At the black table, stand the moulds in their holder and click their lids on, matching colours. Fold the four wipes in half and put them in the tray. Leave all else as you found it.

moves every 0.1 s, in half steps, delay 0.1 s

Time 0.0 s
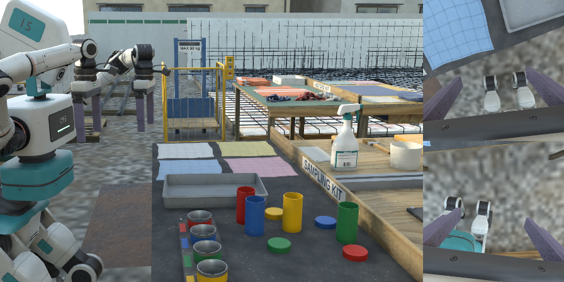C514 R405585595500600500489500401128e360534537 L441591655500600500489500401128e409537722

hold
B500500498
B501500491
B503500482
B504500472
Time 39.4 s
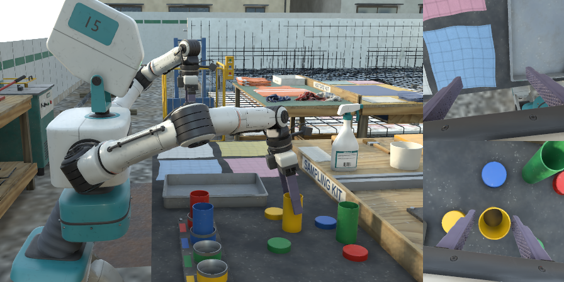C514 R559625548525597504512501401070e491554492 L482587654500600500512500401128e430552699

R500500500500500500497
hold
R500500500500500500497
hold
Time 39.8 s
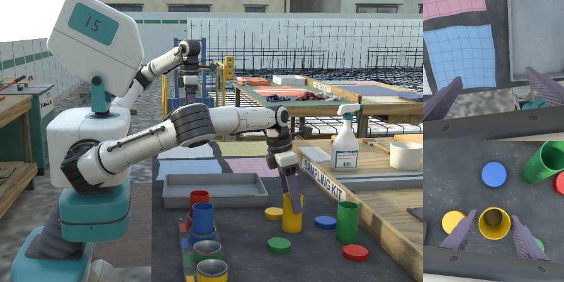C514 R560625548525597504512501401064e491554492 L482587654500600500512500401128e431552699

R500500500500500500497
hold
R500500500500500500497
hold
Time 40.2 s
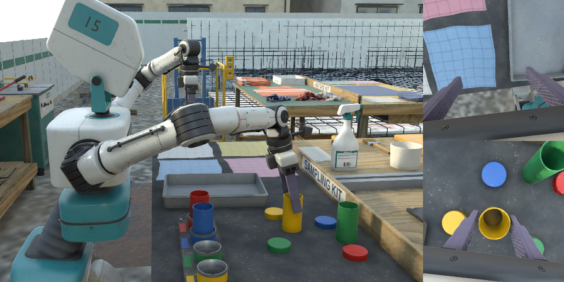C514 R560625548525597504512501401058e491554492 L482587654500600500512500401128e431552699

R500500500500500500497
hold
R500500500500500500497
hold
R500500500500500500497
hold
R500500500500500500497
hold
R500500500500500500497
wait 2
R497488496
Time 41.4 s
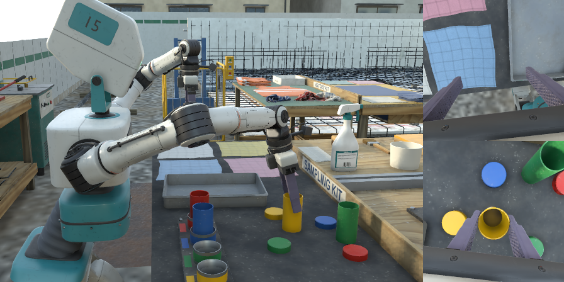C514 R560625548525597504512501401053e491554491 L482587654500600500512500401128e431552699

R495476493
R492464489
R489460486
R486462480500498498500e480478483
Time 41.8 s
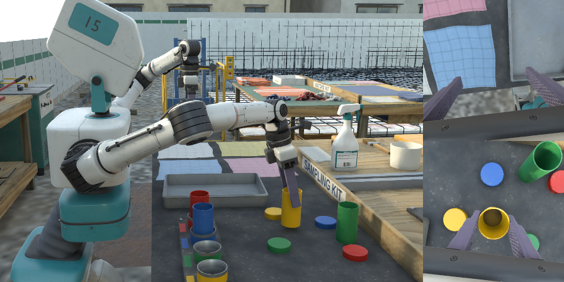C514 R558618546525597504512501401053e489551489 L482587654500600500512500401128e431552699

R482470473
R479478465498500500500
R478484460
R477486454
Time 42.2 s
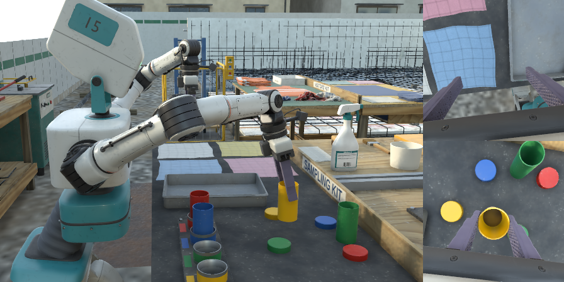C514 R554613539526596503512500401053e484548483 L482587654500600500512500401128e431552699

R473488448
R473490444
R472490440
R472490438
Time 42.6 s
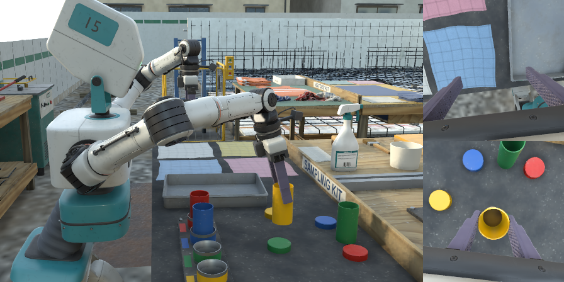C514 R548611527526596503512500401053e477549472 L482587654500600500512500401128e431552699

R472492438e461506449
R469492437e457508449
R467494435e458514451
R465496438e458522451
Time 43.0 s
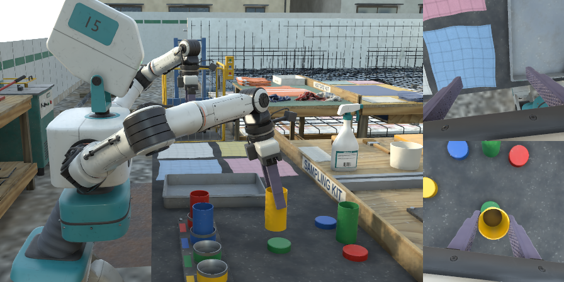C514 R541609513526596503512500401053e468551460 L482587654500600500512500401128e431552699

R466496440e457520456
R464496442
R462496444
R461498449
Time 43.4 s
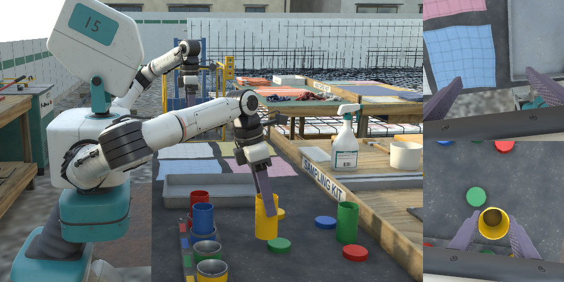C514 R533608500526596503512500401053e459557451 L482587654500600500512500401128e431552699

R462500450
R459500455
R455500458
R453502460
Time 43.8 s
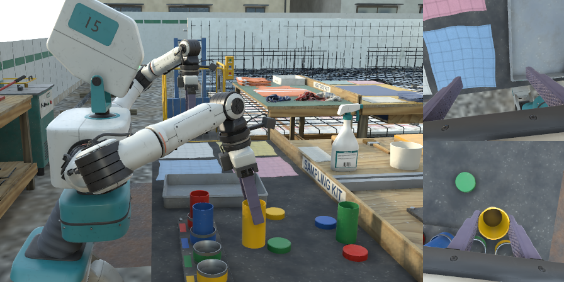C514 R524608490526596503512500401053e450565443 L482587654500600500512500401128e431552699

R452504463500500502500
R450504463
R450506463
R451506469
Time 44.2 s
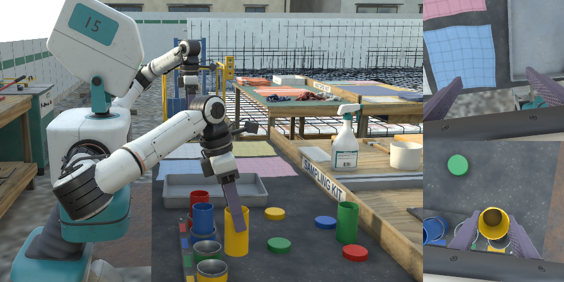C514 R514609482526596503512500401053e441576438 L482587654500600500512500401128e431552699

R456506474
R463504479
R470504483
R477504488
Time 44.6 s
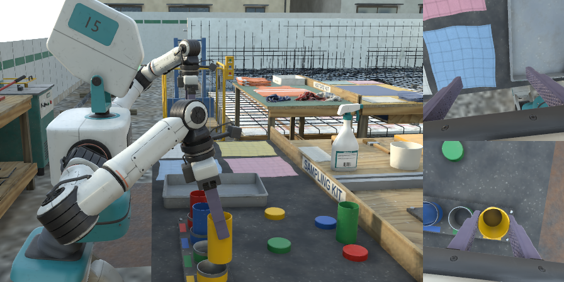C514 R505610477526597503512500401053e436584437 L482587654500600500512500401128e431552699

R484504491
hold
hold
hold
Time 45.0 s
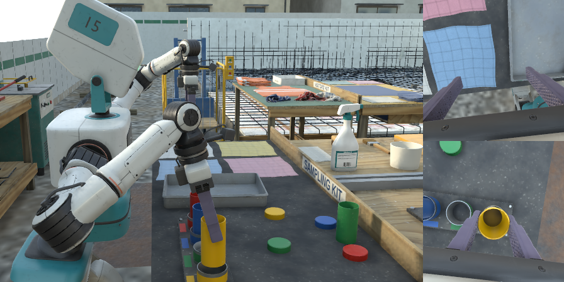C514 R503611476526597503512500401053e435586436 L482587654500600500512500401128e431552699

R500502500
R499506496
R499510496
R499510496
R502510498
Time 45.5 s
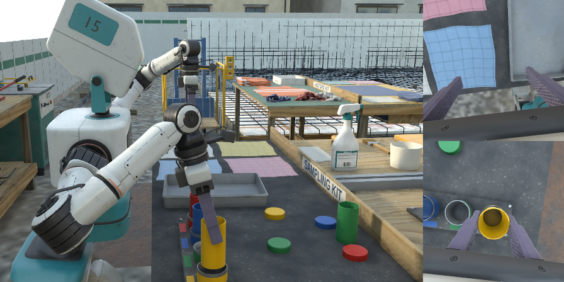C514 R503612475526597503512500401053e434588436 L482587654500600500512500401128e431552699

R502510500
R500510500
R500510500
R500512500
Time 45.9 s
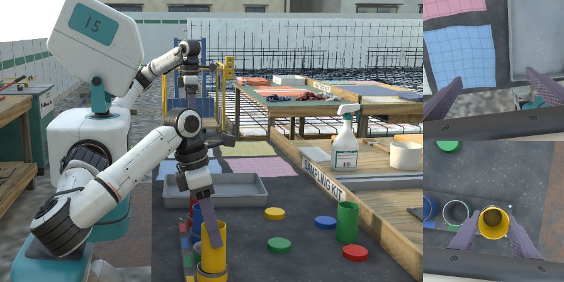C514 R503614475526597503512500401053e433589436 L482587654500600500512500401128e431552699

R500512500
R500512500
R500510500
R500512500500500500497
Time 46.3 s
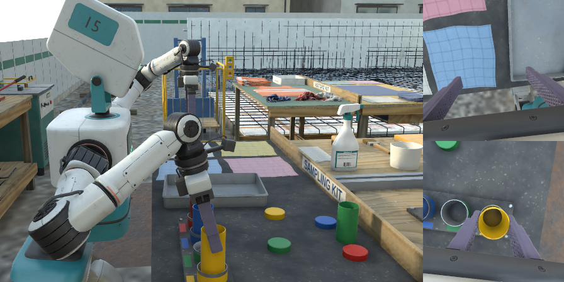C514 R503617475525597503512500401053e433590436 L482587654500600500512500401128e431552699

R500512500
R500510500
R500510500
R500512500
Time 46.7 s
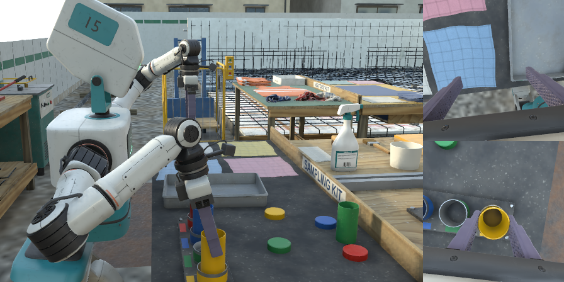C514 R503619475525597503512500401053e432591436 L482587654500600500512500401128e431552699

R500512500
R500510500
R500510500
R500512500
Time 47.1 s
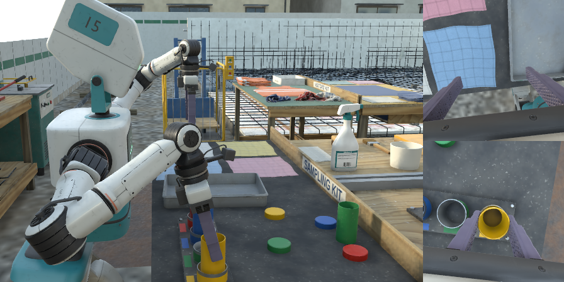C514 R503622475525597503512500401053e431593436 L482587654500600500512500401128e431552699

R500512500
R500500500
hold
hold
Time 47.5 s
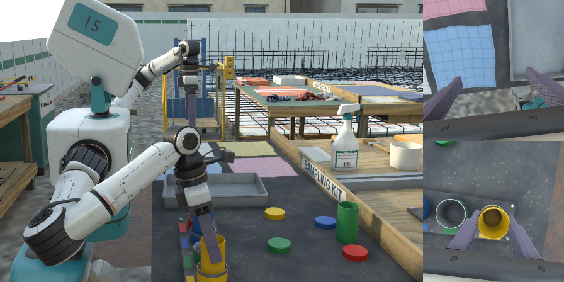C514 R503622475526597503512500401053e431593436 L482587654500600500512500401128e431552699

hold
hold
hold
R500500500500500500519
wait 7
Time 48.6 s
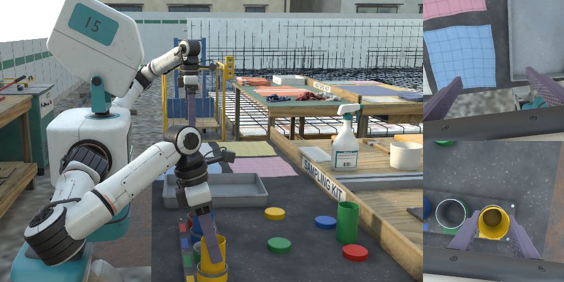C514 R503622475525597503512500401057e431593436 L482587654500600500512500401128e431552699

hold
hold
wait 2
R500486500
R502470502
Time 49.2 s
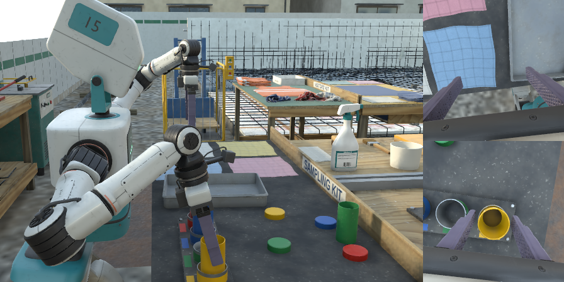C514 R503621475525597503512500401072e431592436 L482587654500600500512500401128e431552699

R502456502
R502450500
R502452500502500498500
R506460501
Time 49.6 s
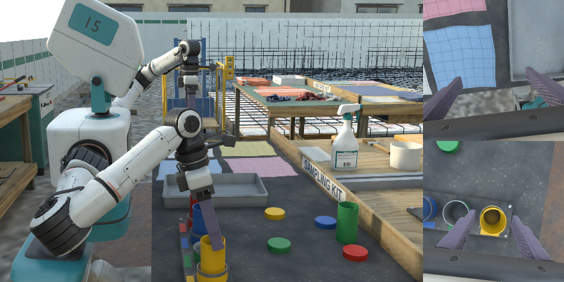C514 R504611475526596503512500401072e434587436 L482587654500600500512500401128e431552699

R513470506500500498500
R523480512500500498503
R534486520501500496500
R544490528501500496500
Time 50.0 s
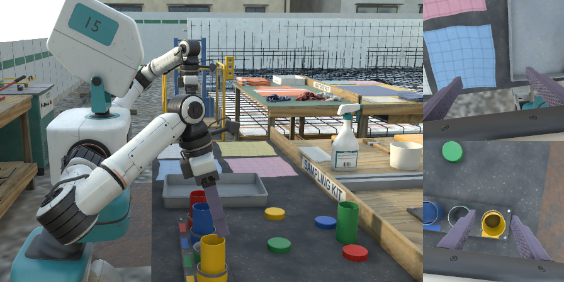C514 R508606477528596504512500401075e438581437 L482587654500600500512500401128e431552699

R554490534501500496500
R561490541501500494500
R566492544e541448520
R570492545499500494500e544444526
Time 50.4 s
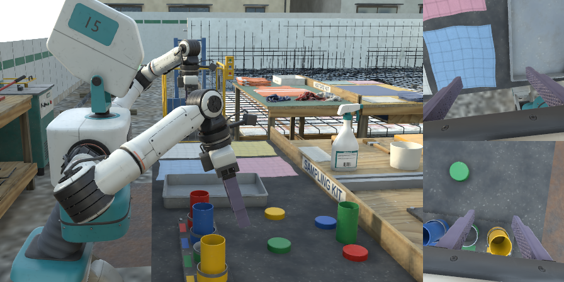C514 R521604486531595504512500401075e446571441 L482587654500600500512500401128e431552699

R572492547501500494503e547448531
R573494549501500494500e550456535
R570496547501500494500e548462535
R568496546501500494500
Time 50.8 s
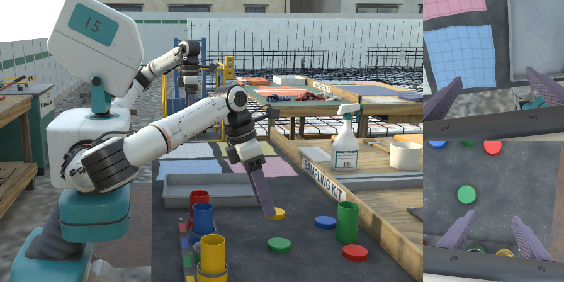C514 R537603496534594504512500401078e457560448 L482587654500600500512500401128e431552699

R563498541501500494500
R561498539501500494500
R558500537
R556500538501500496500
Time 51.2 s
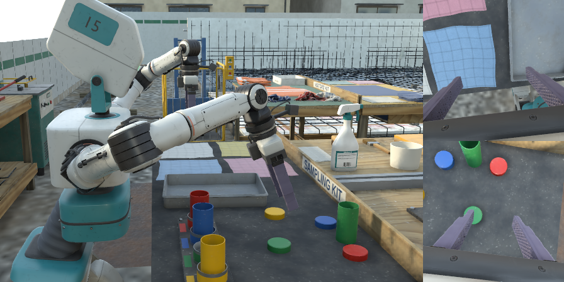C514 R550603505536593504512500401078e467555457 L482587654500600500512500401128e431552699

R556502538501500494500
R556502536501500494500e534488540
R556504536501500494500e533488542
R556504538
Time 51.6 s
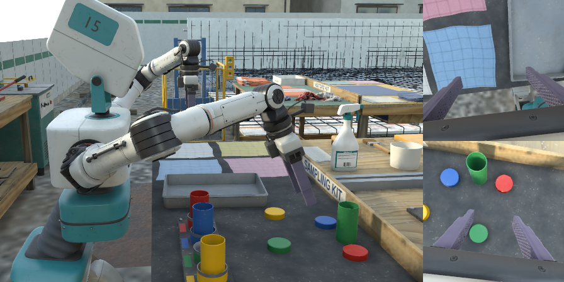C514 R562603513540592505512500401078e475553466 L482587654500600500512500401128e431552699

R556506538501500496500
R558506537501500494500
R556508536501500494500
R554510534501500496500
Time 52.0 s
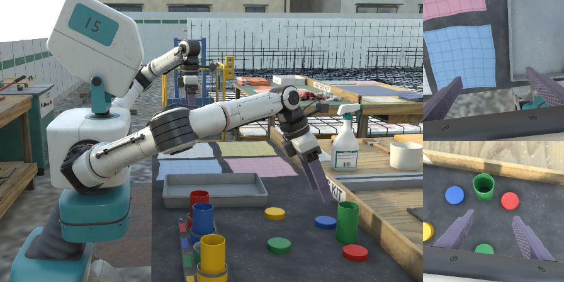C514 R573605521542591505512500401078e482553474 L482587654500600500512500401128e431552699

R549508533501500496500
R543508530501500496500
R535506524499500496500
R528506517499500496500
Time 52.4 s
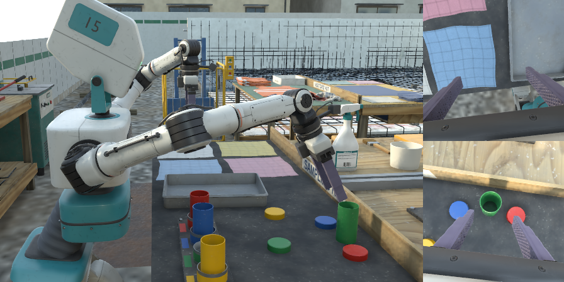C514 R583607527544590506512500401078e489555485 L482587654500600500512500401128e431552699

R521504512
R514504509
hold
hold
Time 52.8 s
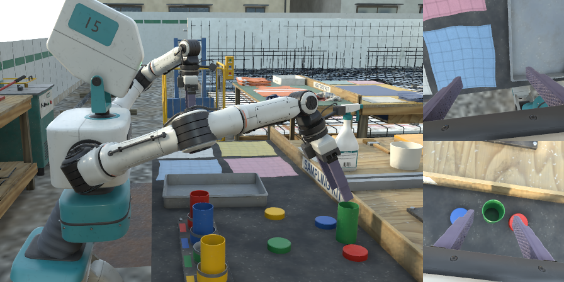C514 R587608530545589505512500401078e491557490 L482587654500600500512500401128e431552699

hold
hold
hold
R508510500
R515520503
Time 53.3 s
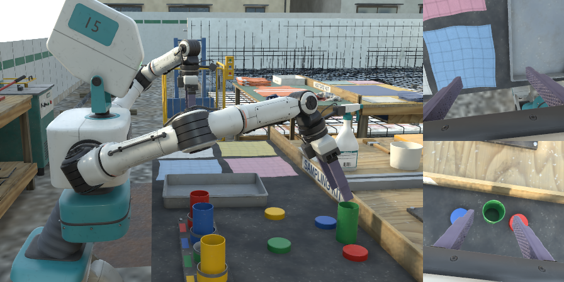C514 R588608530545589505512500401078e492557491 L482587654500600500512500401128e431552699

R519530504
R519534502500500502500
R518536500
R517536503
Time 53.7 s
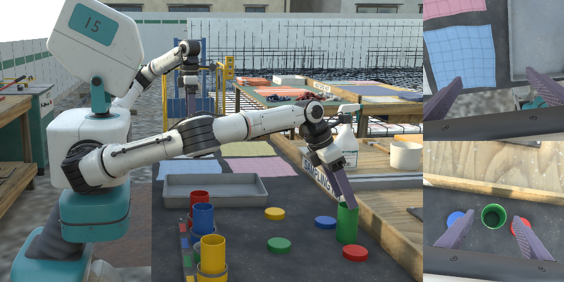C514 R592615531544590506512500401078e495562494 L482587654500600500512500401128e431552699

R513536502500500502500
R511536502
R508532500498500502500
R504524499
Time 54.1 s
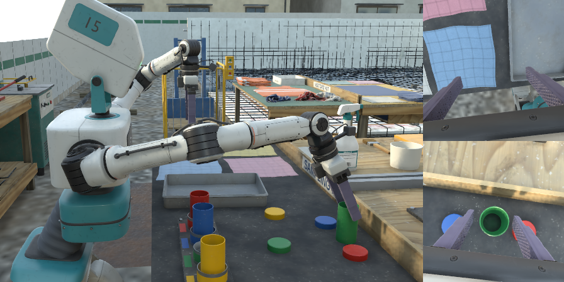C514 R594623531543590505512500401078e497566497 L482587654500600500512500401128e431552699

R500512502
R500504500
hold
hold
R500500500500500500497
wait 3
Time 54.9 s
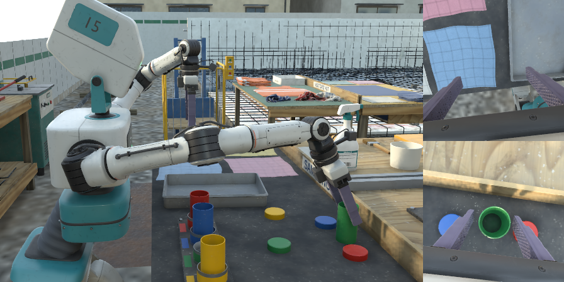C514 R594625531542590505512500401078e497567497 L482587654500600500512500401128e431552699

hold
R500500500500500500497
hold
R500500500500500500497
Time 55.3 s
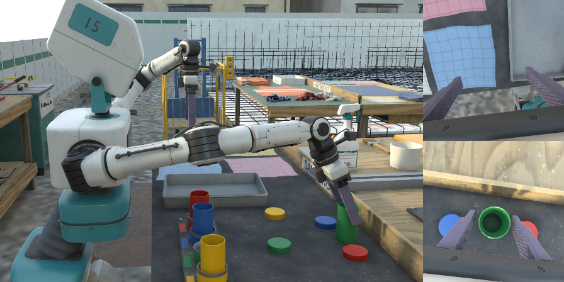C514 R594625531542590505512500401072e497567497 L482587654500600500512500401128e431552699

hold
R500500500500500500497
hold
R500500500500500500497
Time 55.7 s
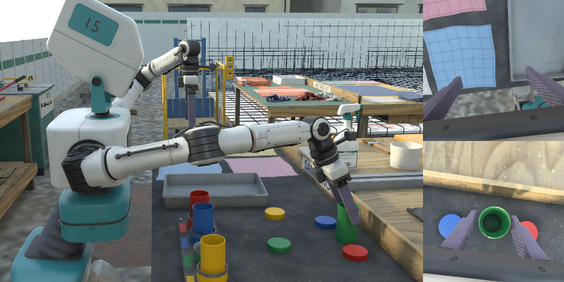C514 R594625531542590505512500401066e497567497 L482587654500600500512500401128e431552699

hold
R500500500500500500497
hold
R500500500500500500497
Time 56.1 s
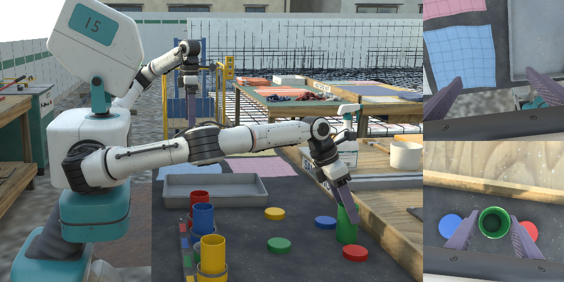C514 R594625531542590505512500401060e497567497 L482587654500600500512500401128e431552699

hold
R500500500500500500497
hold
R500500500500500500497
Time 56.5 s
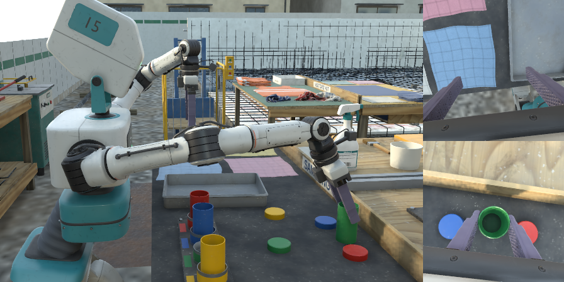C514 R594625531542590505512500401054e497567497 L482587654500600500512500401128e431552699

hold
R500500500500500500497
hold
R500500500500500500497
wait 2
R496488499
R491476498500500500497
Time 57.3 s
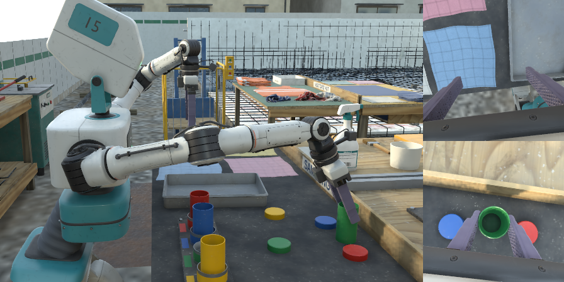C514 R594624531542590505512500401053e497566497 L482587654500600500512500401128e431552699

R487464494
R482460493500500502500e485474485
R476462491e481470477
R469470488
